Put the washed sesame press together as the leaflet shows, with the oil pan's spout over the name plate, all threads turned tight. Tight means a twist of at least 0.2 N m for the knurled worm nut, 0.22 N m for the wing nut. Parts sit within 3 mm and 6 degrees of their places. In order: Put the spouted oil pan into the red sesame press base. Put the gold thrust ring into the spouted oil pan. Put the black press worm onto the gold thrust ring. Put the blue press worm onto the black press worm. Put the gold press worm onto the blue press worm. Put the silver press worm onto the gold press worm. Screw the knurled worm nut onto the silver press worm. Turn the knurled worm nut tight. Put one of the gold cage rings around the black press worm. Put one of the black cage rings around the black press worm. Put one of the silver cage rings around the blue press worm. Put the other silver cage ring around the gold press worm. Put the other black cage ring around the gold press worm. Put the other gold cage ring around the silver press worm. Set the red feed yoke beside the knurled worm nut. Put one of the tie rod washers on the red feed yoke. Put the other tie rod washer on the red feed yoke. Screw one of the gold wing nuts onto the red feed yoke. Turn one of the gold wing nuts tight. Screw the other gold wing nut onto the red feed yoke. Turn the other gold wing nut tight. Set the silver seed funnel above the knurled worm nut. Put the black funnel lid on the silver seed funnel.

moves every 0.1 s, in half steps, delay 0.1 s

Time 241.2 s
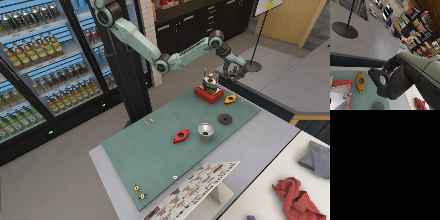C547 R585654454502600492600499504050t520522649i531591650m509591650r487551568e484639476

R443468556501446504500
R445478554503450504500
R443486554503456504500
R441498556502460502500
R441508558502462502500
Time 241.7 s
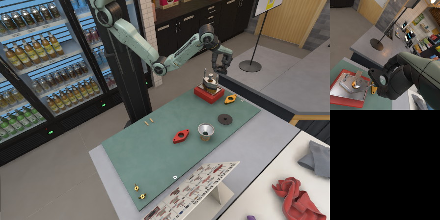C547 R569648469504600492588500548050t519522649i531591650m509591650r487551568e480644477

R454512547503470504500
R472510530503478504500
R488506514502488502500
R497502504
R498498500
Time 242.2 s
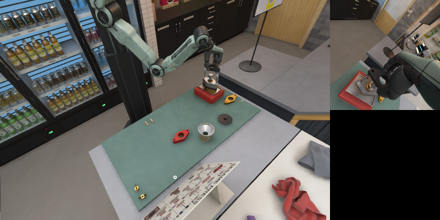C547 R560651478505600494576500565050t520522649i531590650m509591650r487551568e475648479

hold
hold
hold
Rt505540487m498479494
hold
hold
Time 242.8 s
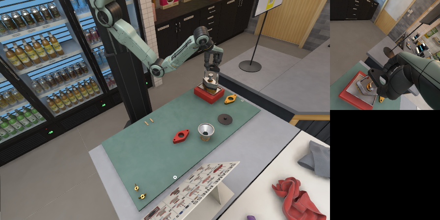C547 R560651478504600495576500565049t520522649i531591650m508591650r487551568e475648479

hold
R500500500
R500502498t502540488m500480494
R498506498500500502500
R498506498
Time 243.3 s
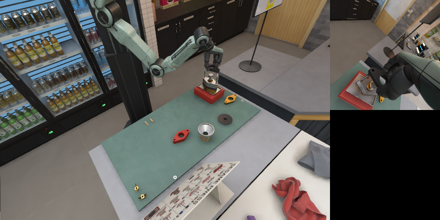C547 R560652478504600495576500565049t521522649i530591650m507590650r487551568e475648479

R498506498500502502500
R500504498
R500504500
R498506500
R498506500
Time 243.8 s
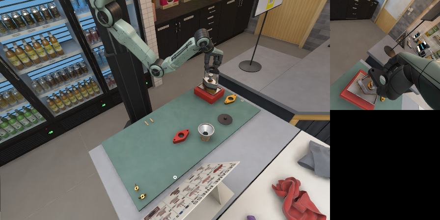C547 R560654477503600495577501564049t521522649i530591650m508590650r487551568e474649479

R500506500
R500510500
R500498500t501540488
hold
hold
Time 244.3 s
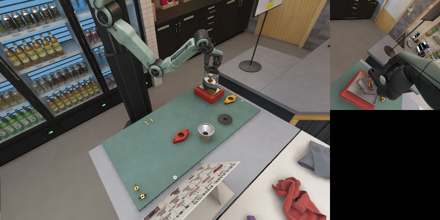C547 R560655477503600495577501564049t520522649i530591650m508590650r487551568e474649479

hold
hold
hold
R500488498
R500482498
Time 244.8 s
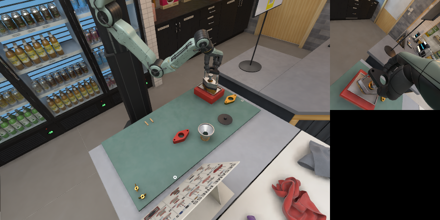C547 R560655477503600495577501564049t519522649i530591650m508591650r487551568e474649479

R500478498
R498480500
R498486500
hold
hold
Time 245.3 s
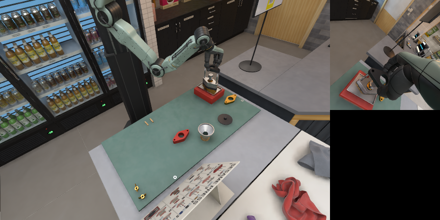C547 R560651477503600495577501564049t519522649i530591650m508591650r487551568e476648479

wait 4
R498498500
R498500500
R498504502500500498500
R498506502
R496506503498498498500
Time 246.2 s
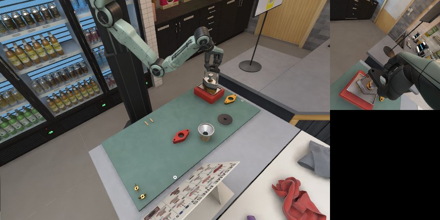C547 R560652477503600495577501564049t519522649i530591650m508591650r487551568e475648479

R496506501
R498506500500500498500
R500506500
R498506500
R498506500
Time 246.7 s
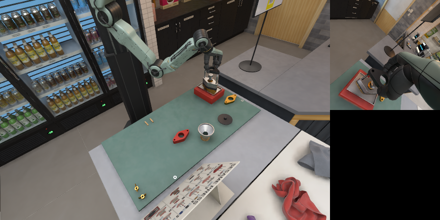C547 R560655477505600494576500565049t519522649i530591650m508591650r487551568e473650480

R498506500
R498506500
R500504500
R500502500
hold
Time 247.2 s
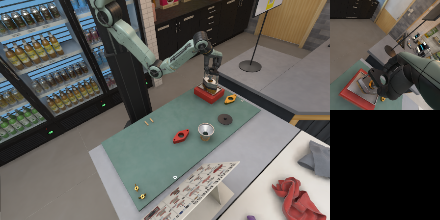C547 R560657477505600494576500565049t519522649i530591650m508591650r487551568e472651480

R498498500
hold
hold
hold
R500506500t504539488m500478493
R500518500
